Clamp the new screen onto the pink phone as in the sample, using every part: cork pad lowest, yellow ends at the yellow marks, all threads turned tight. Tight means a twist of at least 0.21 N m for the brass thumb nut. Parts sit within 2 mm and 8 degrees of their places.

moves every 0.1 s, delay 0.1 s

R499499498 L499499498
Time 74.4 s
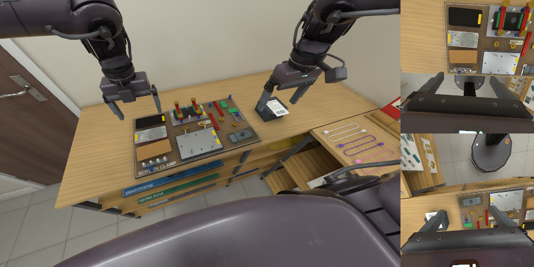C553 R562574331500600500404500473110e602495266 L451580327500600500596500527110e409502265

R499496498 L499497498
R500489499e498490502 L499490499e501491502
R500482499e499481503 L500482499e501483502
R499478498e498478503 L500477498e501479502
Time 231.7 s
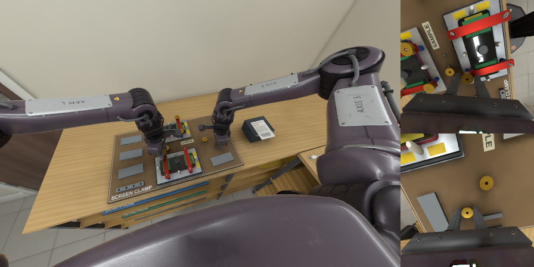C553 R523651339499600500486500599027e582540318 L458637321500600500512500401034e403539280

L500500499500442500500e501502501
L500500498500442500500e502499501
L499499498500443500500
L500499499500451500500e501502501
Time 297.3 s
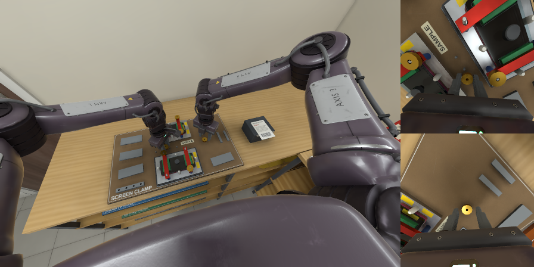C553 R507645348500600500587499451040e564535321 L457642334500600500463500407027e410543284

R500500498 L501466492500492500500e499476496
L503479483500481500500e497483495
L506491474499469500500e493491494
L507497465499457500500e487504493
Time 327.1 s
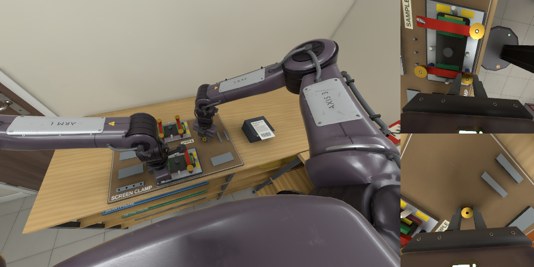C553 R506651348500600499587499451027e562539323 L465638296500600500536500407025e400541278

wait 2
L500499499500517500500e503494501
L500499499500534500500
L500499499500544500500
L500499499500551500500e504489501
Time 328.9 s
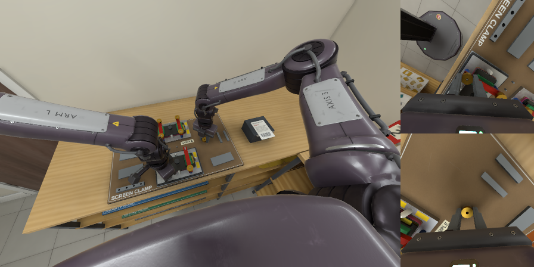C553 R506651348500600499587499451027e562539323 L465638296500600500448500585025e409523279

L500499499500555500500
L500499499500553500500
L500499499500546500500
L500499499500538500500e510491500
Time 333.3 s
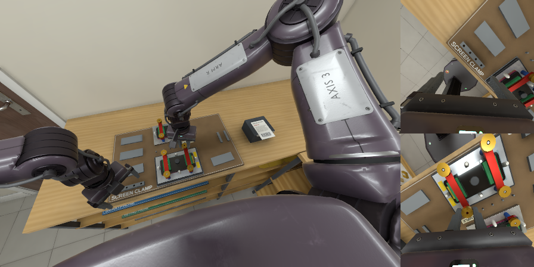C553 R482633328500600500401500511027e542518317 L432628279500600500553500585110e376530240

hold
R502499500
hold
hold
hold
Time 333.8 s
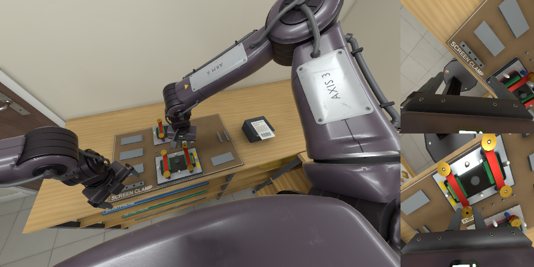C553 R483634328500600500401500512027e543518317 L432628279500600500553500585110e376530241

R502500499
R502502499
R501504499
R501504499
R501504499
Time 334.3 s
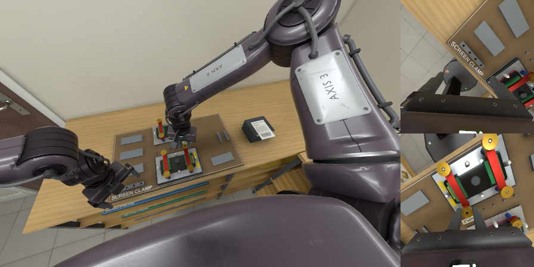C553 R483635328500600500401500512027e542519317 L432628279500600500553500585110e376530240

R501504499
R501503499
R502502499
hold
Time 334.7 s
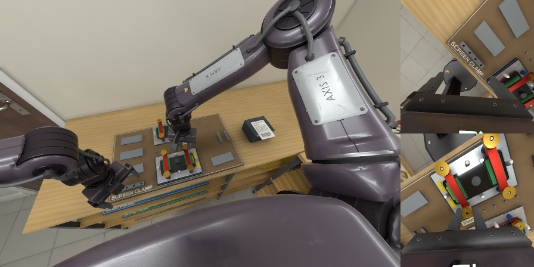C553 R483637328500600500401500512026e542520317 L432628279500600500553500585110e376530241

hold
R501500499500518500500
R501500499500537500500
R501500499500549501500
R501500499500556501500
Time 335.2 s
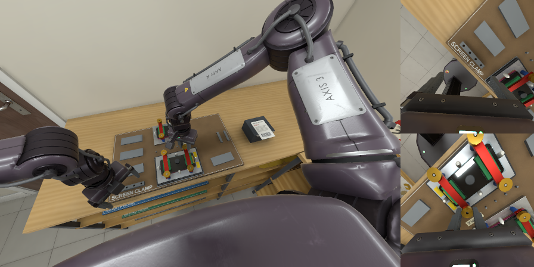C553 R483637328500600500412500547026e544524319 L432628279500600500553500585110e376530241

R501500499500558500500
R501500499500558500500
R501500499500558500500e506516505
R501500499500558500500
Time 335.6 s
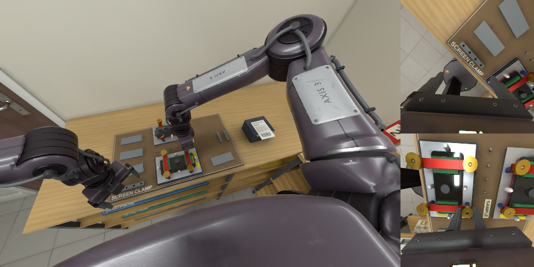C553 R483637328500600500481500598025e548531322 L432628279500600500553500585110e376530240

R501500499500559500500
R501500499500559500500
R501500499500558500500e502512502
R501500499500558500500
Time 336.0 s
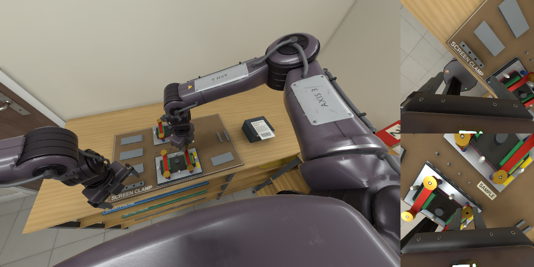C553 R483637328500600500565500576025e550538323 L432628279500600500553500585110e376530240

R501500499500558500500e501505501
R501500499500558500500e498500500
R501500499500559500500e499499500
R501500499500559500500e498501500
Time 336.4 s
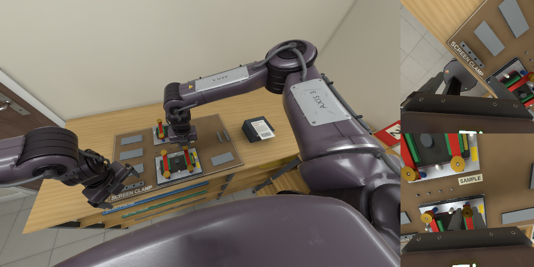C553 R483637328500600500600500497025e551539324 L432628279500600500553500585110e376530241

R501500499500558500500e498501500
R501500499500558500500e499501500
R501500499500558500500e498501500
R501500499500558500500e499502500
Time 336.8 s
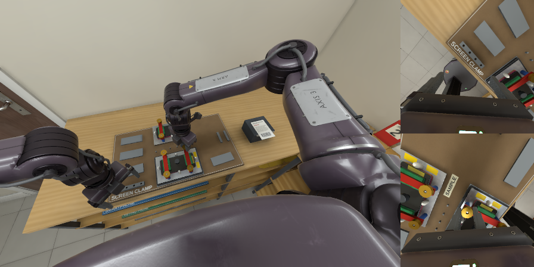C553 R483637328500600500560500420025e551539324 L432628279500600500553500585110e376529240

R501500499500559500500e498501500
R501500499500559500500e501503501
R501500499500558500500e498500500
R501500499500557500500
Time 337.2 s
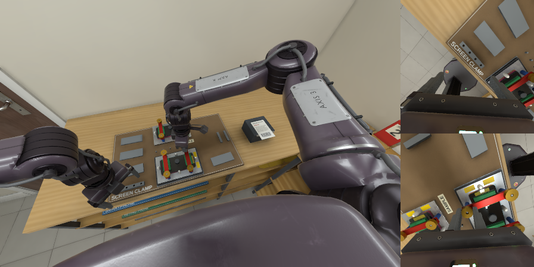C553 R483637328500600500474500403025e551540324 L432628279500600500553500585110e376530241

R501500499500552500500e499501500
R501500499500543500510
R501500499500525500509
hold
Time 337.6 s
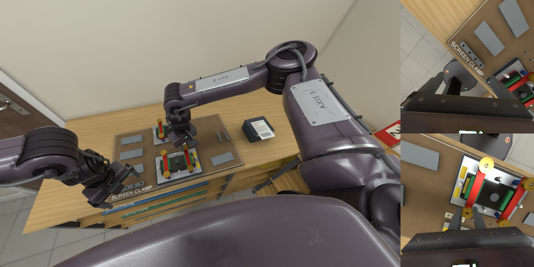C553 R483637328500600500416500445029e551541324 L432628279500600500553500585110e376530240

R502499500500501500500
hold
R501499499
hold
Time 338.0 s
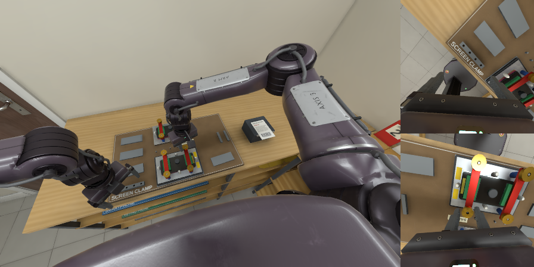C553 R483637328500600500416500446034e552541324 L432628279500600500553500585110e376530240

hold
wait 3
R501499499500483500500e496493499
R501499499500465500500
R501499499500453501500
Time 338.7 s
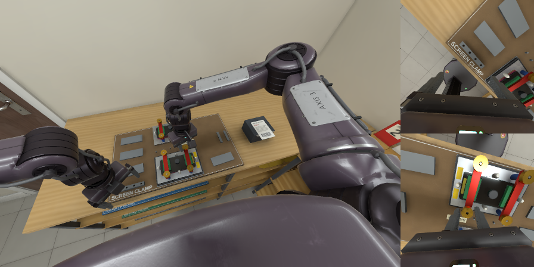C553 R483637328500600500427500432034e550538323 L432628279500600500553500585110e376530240

R502500499500445501500e494486497
R502500500500442500500
R501499500500442500500
R501499499500442500500e492485496
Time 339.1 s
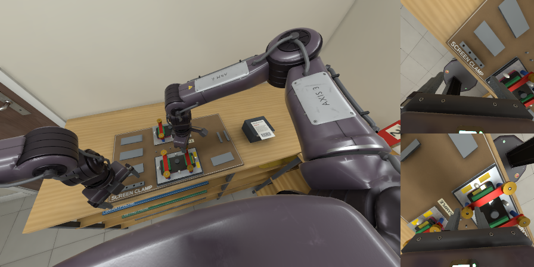C553 R483637328500600499502499400034e548532322 L432628279500600500553500585110e376530240

R501499499500442501500
R501499499500442501500e490484494
R501500499501442500500
R501499499501442500500
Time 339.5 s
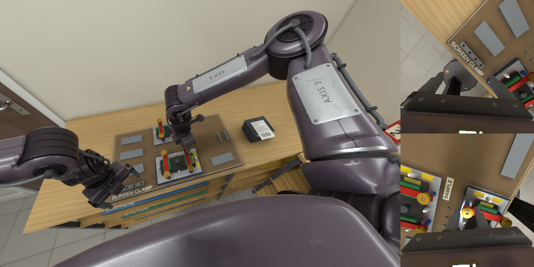C553 R483637328500600499579500439034e544525319 L432628279500600500553500585110e376530240

R501499499500442500500
R502499500500442500500e495495497
R502499500500442500500e500500500
R501499499500441501500e502504502
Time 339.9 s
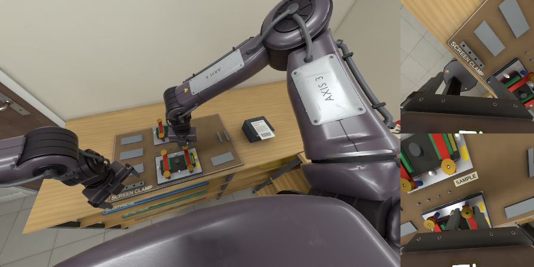C553 R483637328501600500597499524034e542521318 L432628279500600500553500585110e376530241

R501500499500441501500e499502501
R501500499500442500500e497501500
R501499499500442500500e499501500 L501500499
R501499499500442500500e500503501
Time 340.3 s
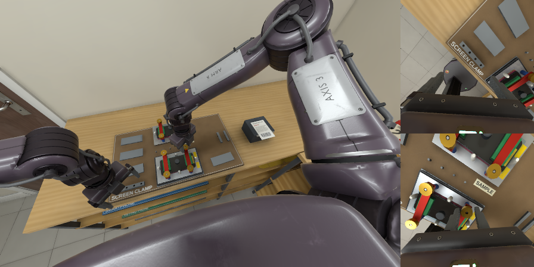C553 R483637328500600500531500595034e542522318 L432628279500600500553500585110e376530241

R501499500500442500500e498500500
R501500500500442500500e498500500
R501500499500443500500e498499499
R501499499500449500500e502505502
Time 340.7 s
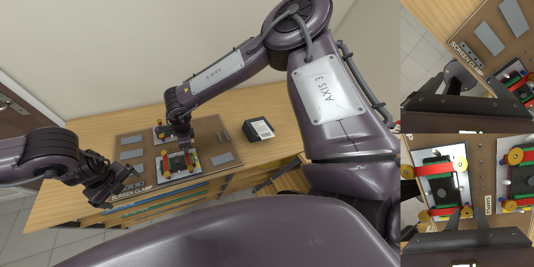C553 R483637328500600500455500590034e542521318 L432628279500600500553500585110e376530241

R501499499500459500466e504508504
R502500499500477500500
R502500499500493500500
R501499499
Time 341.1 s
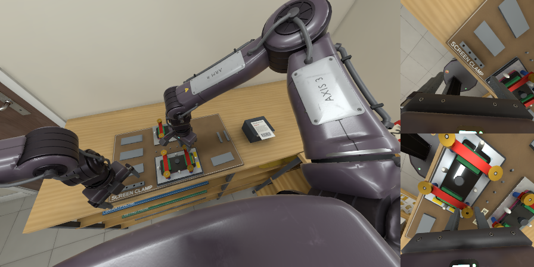C553 R483637328500600500418500557034e543523319 L432628279500600500553500585110e376530241

hold
hold
hold
hold
R501499499500508500500
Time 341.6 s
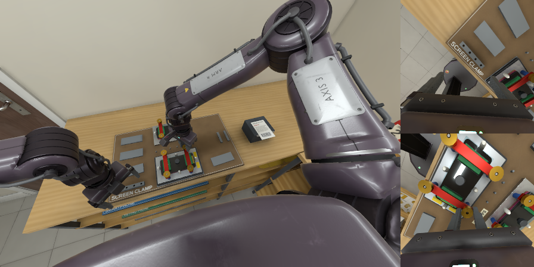C553 R483637328500600500418500557027e543523318 L432628279500600500553500585110e376530241

R501499499500520500500
R501499499500537500500
R501499499500551500500
R501499499500557500500
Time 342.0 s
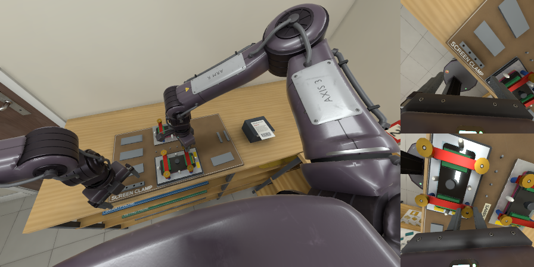C553 R483637328501600500459500591027e546527320 L432628279500600500553500585110e376530240

R501499499500558501500
R501499499500558501500
R501499499500558500500
R501499499500558500500
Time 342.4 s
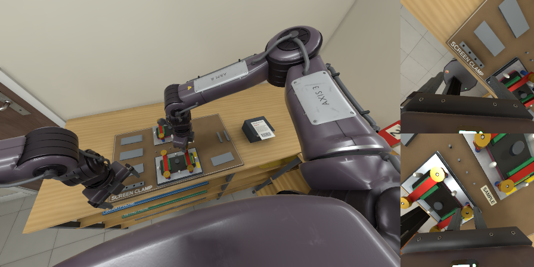C553 R483637328500600500545500589027e549535323 L432628279500600500553500585110e376530240

R501499499500559500500e502512502
R501499499500558500500
R501499499500558500500e501506501
R501499499500558500500e498503500
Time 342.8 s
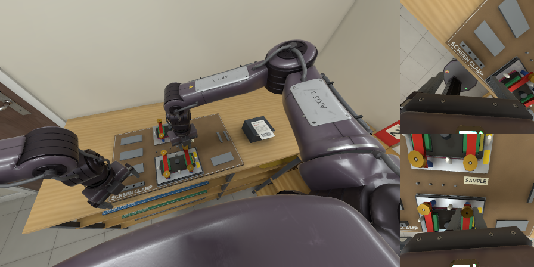C553 R483637328500600499598500520027e551539323 L432628279500600500553500585110e376530240

R501499499500559500500e499500500
R502499500500559500500e498502500
R502499499500558500500e499500500
R502499499500558500500e499502500
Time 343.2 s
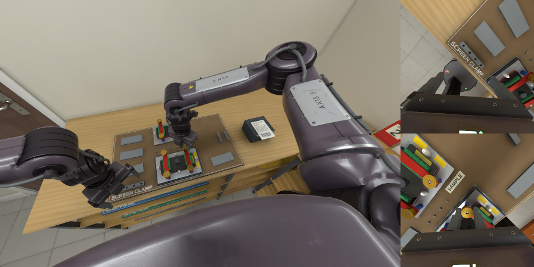C553 R483637328500600500577500436027e552540324 L432628279500600500553500585110e376530241

R502499499500558499500e497500500
R502499499500559500500e498502500
R502499499500559500500e499500500
R502499499500558500500e498502500
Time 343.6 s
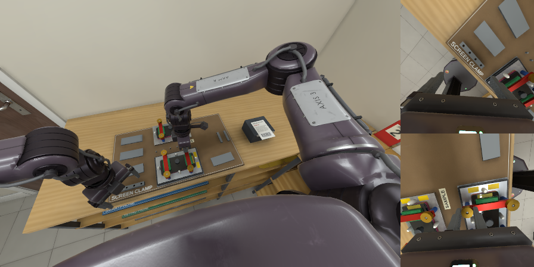C553 R483637328500600500497500400027e552540324 L432628279500600500553500585110e376530241

R502499499500558500500e499500500
R502499499500558500500e498501500
R502499499500556500500
R502499499500543500500
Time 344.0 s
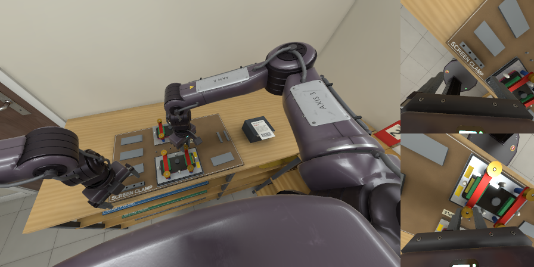C553 R483637328500600500421500438027e552542324 L432628279500600500553500585110e376530241

R502499499500526500510
R502499499500512500507
R502499499500504500500
hold
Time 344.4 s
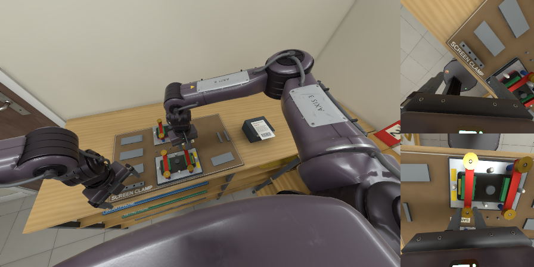C553 R483637328500600500408500460031e553544324 L432628279500600500553500585110e376530241

hold
hold
hold
hold
R500500499500483500500e495493499
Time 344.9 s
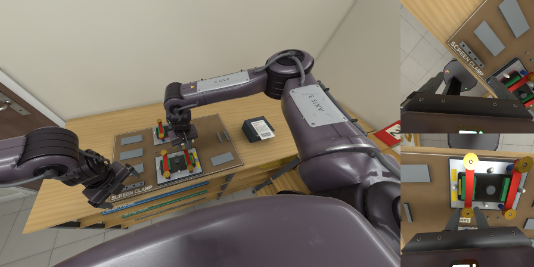C553 R483637328500600500408500460034e552544324 L432628279500600500553500585110e376530241

R501500499500465500500
R501499499500453500500
R501499499500445500500
R501499499500442500500e494486498
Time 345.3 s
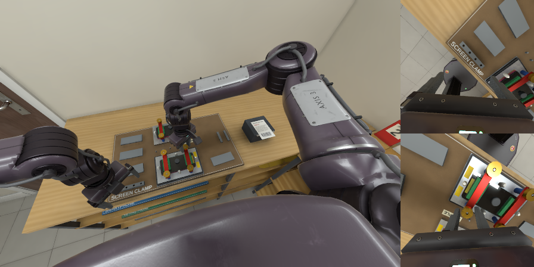C553 R483637328500600500465500406034e551539323 L432628279500600500553500585110e376530240

R502499499500442500500
R501499500500442500500e493485497
R501499499500441500500
R501499499500442500500e490483495
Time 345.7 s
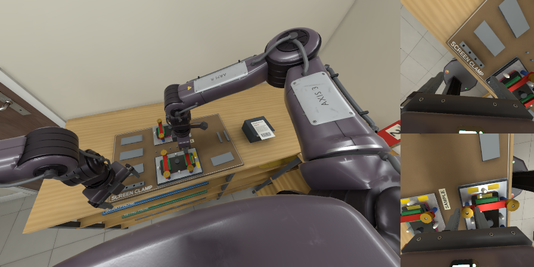C553 R483637328500600500541500409034e548532322 L432628279500600500553500585110e376530241

R501500499500442500500
R501499500500442500500
R501499499500442500500e490485494
R501499499500442501500
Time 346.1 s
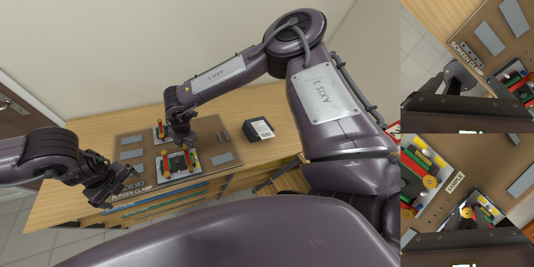C553 R483637328501600500597499475034e544525319 L432628279500600500553500585110e376530241

R501499499500442501500
R502499499500441500500e495495497
R501500500500441500500e499501500
R501500500500442500500e499503501
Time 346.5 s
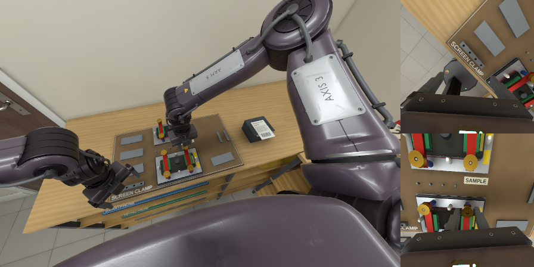C553 R483637328500600500579500561034e542522318 L432628279500600500553500585110e376530241

R501499499500442500500e498500500
R501499499500442501500e499500500
R501499499500442501500e500501500
R501499499500442500500e498501500
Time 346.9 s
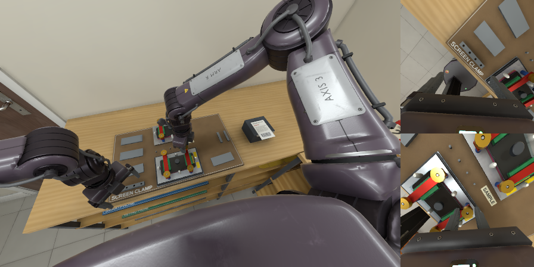C553 R483637328500600500502500600034e542521318 L432628279500600500553500585110e376530241

R501499499500443500500e500505502
R501500499500449500500e502507503
R501500500500459500466e502505502
R502499500500477500500
